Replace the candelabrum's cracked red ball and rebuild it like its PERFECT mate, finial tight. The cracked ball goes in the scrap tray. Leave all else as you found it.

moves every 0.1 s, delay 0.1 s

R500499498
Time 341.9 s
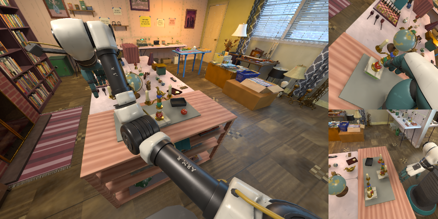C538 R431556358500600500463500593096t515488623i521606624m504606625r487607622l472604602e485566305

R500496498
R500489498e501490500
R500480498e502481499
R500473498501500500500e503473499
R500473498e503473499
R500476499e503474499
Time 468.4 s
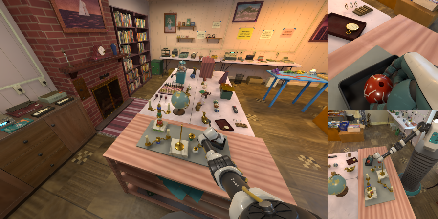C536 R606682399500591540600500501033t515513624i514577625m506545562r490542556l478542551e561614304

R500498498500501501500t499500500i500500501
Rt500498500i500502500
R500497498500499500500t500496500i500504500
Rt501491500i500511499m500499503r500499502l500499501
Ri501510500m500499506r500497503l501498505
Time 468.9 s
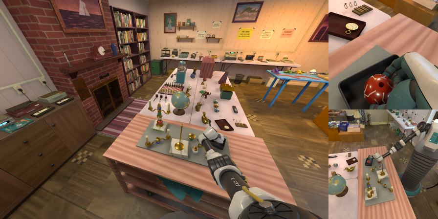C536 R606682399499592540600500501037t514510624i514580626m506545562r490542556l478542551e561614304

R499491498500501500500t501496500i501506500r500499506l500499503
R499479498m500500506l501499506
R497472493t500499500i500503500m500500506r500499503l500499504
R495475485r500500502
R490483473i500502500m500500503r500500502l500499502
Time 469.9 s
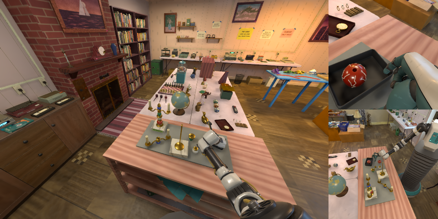C536 R598672379500591540600500500051t515502624i515591625m506544574r490540565l478539559e576625278

R479500450
R483500460
R488500473
R494499487
hold
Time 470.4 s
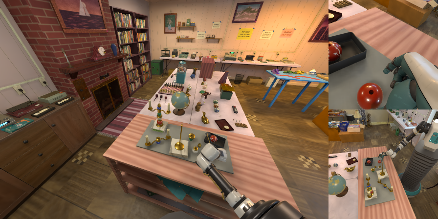C536 R589672357500591541600500500051t515502624i515591625m506544574r490540566l478539559e582628258

hold
hold
hold
R499499500
R498507504
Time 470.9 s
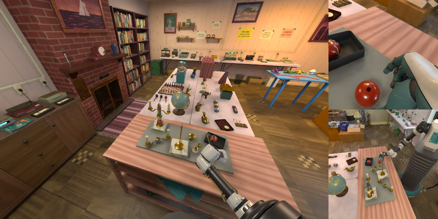C536 R589672356500591540600500500051t515502624i515591625m506544574r490540566l478539559e582627258

R498522512
R498529516t500511500i500490500
R498523513t500513500i500489500
R498511507t500512500i500489500
R499503502t500511500i500489500
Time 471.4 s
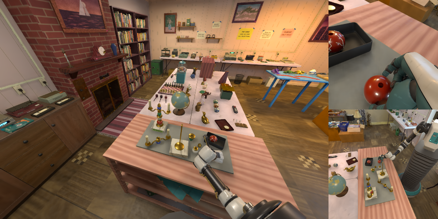C536 R589683362499592540600500500035t515513624i515581626m506544574r490540566l478539559e574631262

Rt500497500
Rt500503500i501494500
Rt500511498i501489498m500500497r500500497l501501498
Rt501519497i502486497
Rm500500497r500500497l501501497
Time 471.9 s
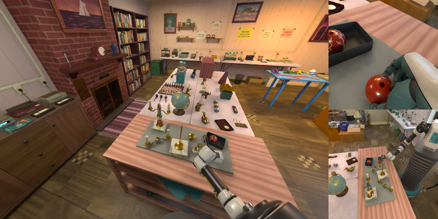C536 R589683362499591540600500500033t515513624i515578625m506544572r490540564l479540558e574631263

Rt501520497i502482497m500500497r500500497
Rm500500497r500500497l500500498
Rt500518497m500500497r500500497l500500498
Rm500500497r500500497l500500498
hold
Rm500500497r500501498l500501498
R499499500
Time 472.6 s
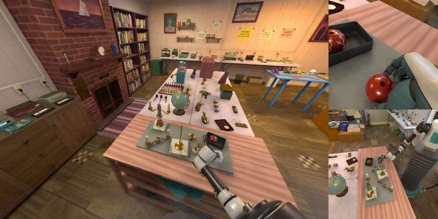C536 R589683362500591540600500500032t515514624i515579625m506544566r490540559l479540553e574631263

R499500501m500500497r500501498l500501498
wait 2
R499499500t501518498m500501499r499501499l500501499
hold
R499498500
R498487500500499500500r500502500
R497474501500498500500
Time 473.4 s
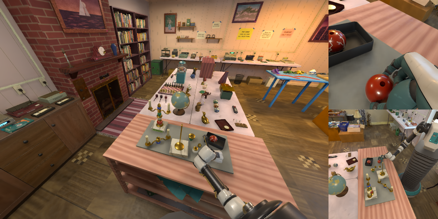C536 R589683362499592540600501500033t515514624i515579625m506545562r490542556l478542551e574631263

R493463503501494499500
R488461503501489499500
R484462505500485500500
R481464506500482500500
R480465508500481500500
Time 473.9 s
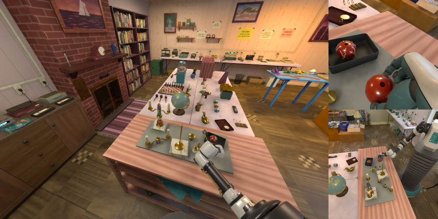C536 R584667364493591540599500517033t514514624i515579625m506545562r490543556l478542551e582627262

R479467507500480500500
R479466508500480500500
R478467508500480500500
R478467508500480500500
R477468508500480500500
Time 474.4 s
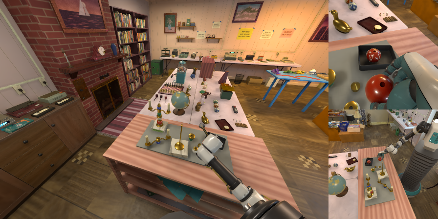C536 R574653367481592536589500546033t514514624i515578625m506545562r490543556l478542551e590621264

R476468509500480500500t503519497
R475469509500481501500
R475470509501481501500
R474470510501480500500
R473470510500480500500
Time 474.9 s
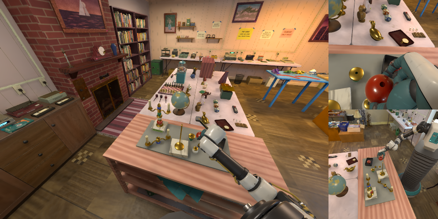C536 R562638372470591527568500573033t515514625i515578625m506545562r490543556l478542551e597613270

R473470510500480500500
R473471510500480500500
R473471511500480500500
R473471511500481501500
R473471510500481501500
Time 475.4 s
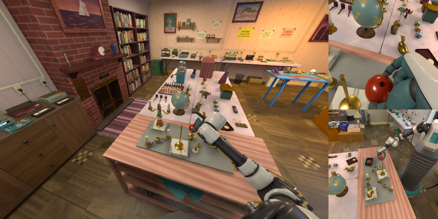C536 R549625376463592515538500592033t515514625i515578625m506545562r490543556l478542551e595610280

R472471510501480500500
R473471509501480500500
R476476508500483500500
R480482507500486500500
R486496504500491500500
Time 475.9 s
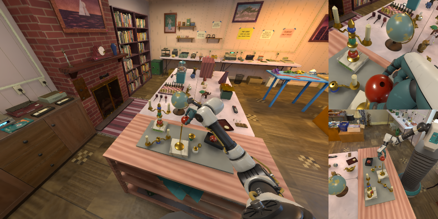C536 R536612381460591502506500600033t516514625i515578625m506545562r490543556l478542551e585611293

R493507501500495500500
R498508499
R500502499
hold
hold
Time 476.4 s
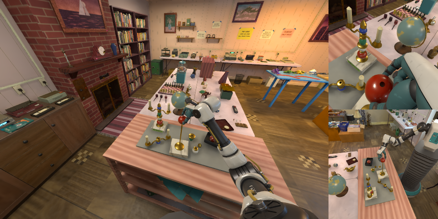C536 R533614382460591498497501600033t516514625i515578625m506545562r490543556l478542551e580612295

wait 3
R499496498
hold
hold
R499497498
hold
hold
R499502497
R499508496
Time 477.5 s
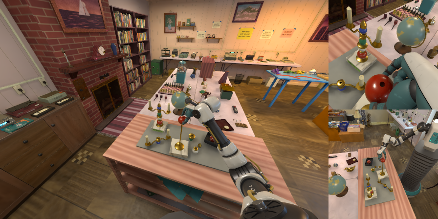C536 R533614382459591498497501600033t516514625i515578625m506545562r490543556l478542551e580613295

R499513496t501519497
R499516498
R499526499
R499538499
R500548498
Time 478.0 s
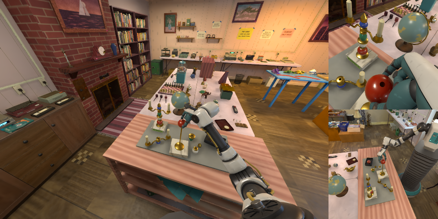C536 R533622382459591498497501600033t515514625i515578625m506545562r490543556l478542551e579616291

R500553498
R499554498
R499555499
R499554499
R499551499
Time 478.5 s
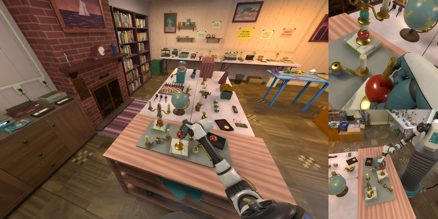C536 R533650382459591498497501600033t515514625i515578625m506545562r490543556l478542551e573625282

R500543498
R500534498t501514498i501486498
R499519499t500505500i500495500
R499508499t500499500i500501500
R499500499t500497500i500503500
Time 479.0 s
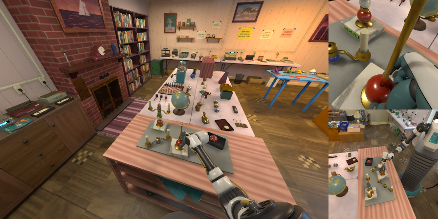C536 R533671381460591498497501600033t515514625i514579625m506545562r490543556l478542551e567629278

Rt500495500i500505500
R500499499500500500500t501488500i501512500m500499505r500498503l501498502
R500499499t501491500i501509500m500498507r500499503l500499503
Rt500495500m500499508r500498507l500499504
Rm500500506r500500504l500499503
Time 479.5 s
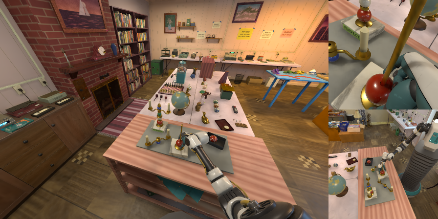C536 R533671382459591499497500600049t515503625i515590626m506544566r490542558l478541553e567629278

R506497499m500500505r500500504l501497504
R519495500i500499500r500500502l501498503
R535494499500501500500r500500502l501500504
R548493495500502500500r500500502l500500502
R554494489500504500500t500510500i499488500r500499502l500500502
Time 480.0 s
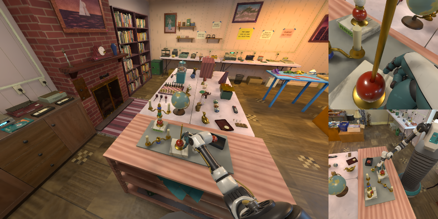C536 R543670382459591499498500600049t515503625i515590625m506543574r490541564l479539559e579624277

R554495485500506500500
R548497484500507500500t500510500i500496500
R538498486500506500500t500502500i500498500
R524498490500504500500t500502500
R510498495t500499500
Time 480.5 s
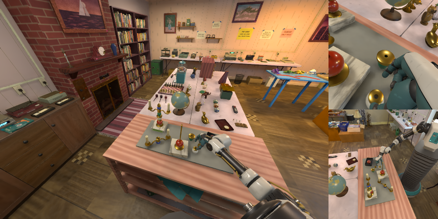C536 R564669376459591502507500600035t515513625i515582626m506543574r490540566l479539560e596613271

Rt501506499i501492499m500500499r500500498l500501498
Rt501502500i501496500m500500501r500500499l500501500
Rt501509499i501492499m500500499r500500498l500501498
R499499500t500498500i500504500m500500501r500500501l500500501
hold
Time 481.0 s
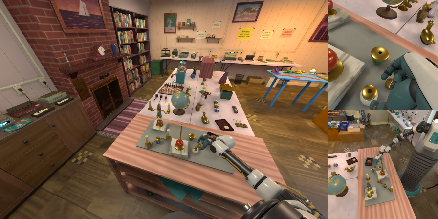C536 R567669374459591503508500600027t516517624i516575625m506543574r490540565l478539559e599611270

R496507500
R489522502
R485528502t500512500i500488500
R486521501i500488500
R493510500t500512500i500489500
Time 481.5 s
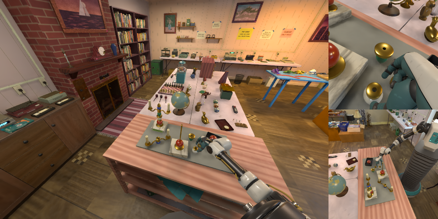C536 R564677375459591503508501600023t515520625i515573625m506543574r490540566l478539560e590619270

R497503499t500511500i500489500
Rt500501499i500497499
Rt500507497i501491497m500500498r500500498l501500498
Rt501514495i503485495m500500497r500500497
R499499500t501516496m500500497l501500497
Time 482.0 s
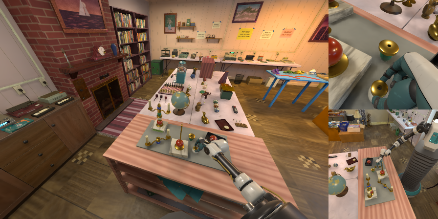C536 R563679375459591503508500600015t515525624i515567625m506543573r490540565l479539559e589620271

Rt501517496i502485496m500500497r500500497
Rm500500497r500500497l501500497
Rm500500497
Rm500500497r500500497l500500498
Rm500500497l500500498
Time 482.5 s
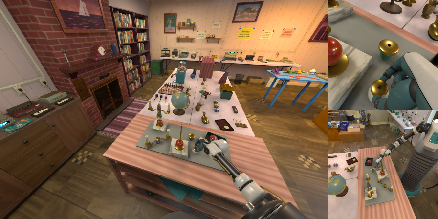C536 R563679375459591503508500600014t515526624i516567625m506543569r490540561l479539555e589620270

hold
Rm500500497r500501498l500501498
R499499500
R500499500
Rm500501498r499501499l500501499
hold
R499499500
Rr500501499l500501499
R499497500
R498487500
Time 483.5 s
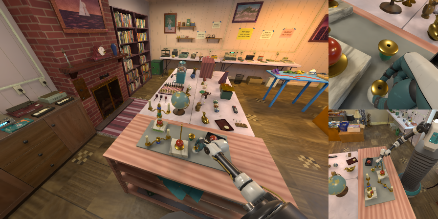C536 R563679376459591503508500600014t515526624i515567625m506544563r490542556l478542551e589620271

R496473500
R491459501501499500500
R485450502500498500500
R480446504500497500500
R477447505
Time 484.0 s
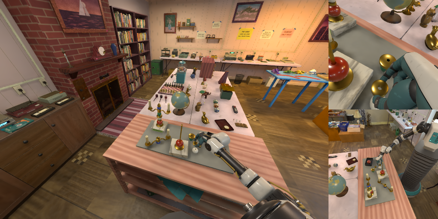C536 R558660377460591502506500600014t515526624i515567625m506544563r490542556l478542551e596613272

R476448505500497500500
R476448505500497500500
R476448505500497500500
R475449505500497500500
R475448505500497500500
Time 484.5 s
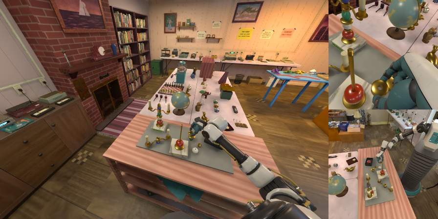C536 R548638379460591501502500600014t515526624i515567625m506544563r490542556l478542551e598609279

R474449505500497500500
R474454505
R475460505500498500500
R480474504500498500500
R486488502
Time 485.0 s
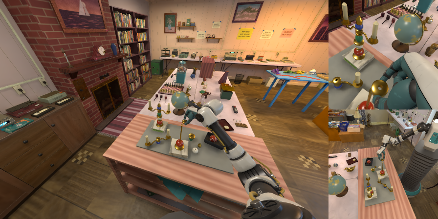C536 R536615382460591499498500600014t515527624i515567625m506544563r490542556l478542551e586611291

R492504501
R497513500
R499512499
hold
hold
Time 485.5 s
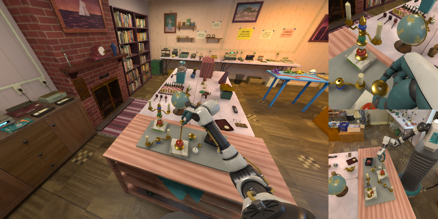C536 R533618383460591499498500600014t515527624i515567625m506544563r490542556l478542551e580614293

hold
hold
hold
R499498498
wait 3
R499503498
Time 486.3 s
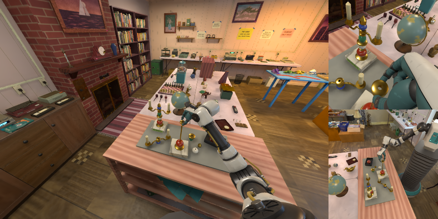C536 R533618382460591499498500600014t515527624i515567625m506544563r490542556l478542551e580614293

R499509498
R499513498
R499516498
R499528499
R499540499
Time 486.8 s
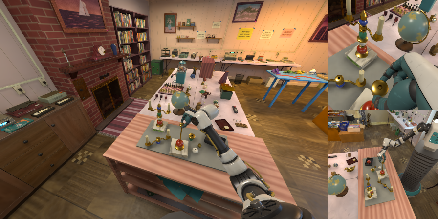C536 R533625382460591499497500600014t515526624i515567625m506544563r490542556l478542551e580616290

R499549499
R499552499
R499555499500500500500
R499553499
R499544499
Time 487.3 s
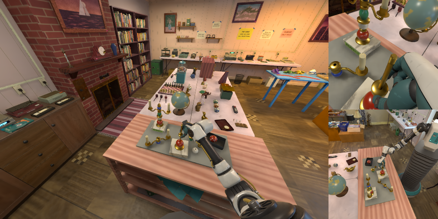C536 R533651382459591499497500600014t515526624i515567625m506544563r490542556l478542551e574624282

R499532499t502511498i502488497r500501500
R499519499t501504499i501496499
R499509499t500499500i500501500r500499500
R499502499t500497500i500503500r500499500
Rt500495500i500505500
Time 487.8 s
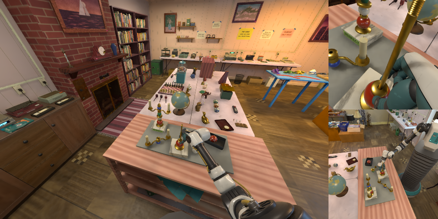C536 R533664382459591499497500600017t515525624i516568625m506544563r490542556l478542551e569628279

Rt500490500i500510500m500499505r500499504l500498504
Rt500492500i499508500m500499506l500499503
Rt500495500m500500506r500499507l501498506
Rm500500506l500500503
R505497500m500500505r500500504l500500503
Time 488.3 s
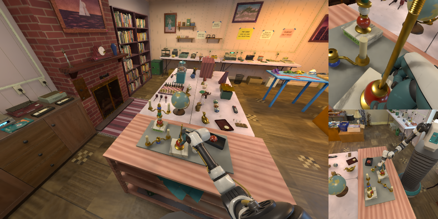C536 R533664382459591499497500600030t515515624i515578625m506544570r490540563l478540556e569628279

R515495500m500500504r500500502l500500502
R527496499t500494500i500506500r500500502
R536499496500501500500m500500501
R541506493500503500500l501500501
R542513489500505500500
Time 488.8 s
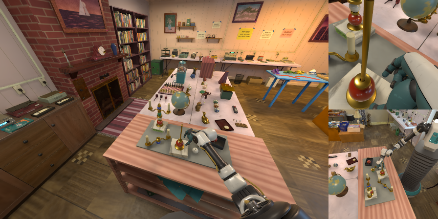C536 R545664381460591499498500600038t515511624i515583625m506543574r490540566l478540558e579624278

R542518487500505500500l500499501
R541519487500505500500l500499501
R536517489500505500500
R527513491500504500500
R517508494
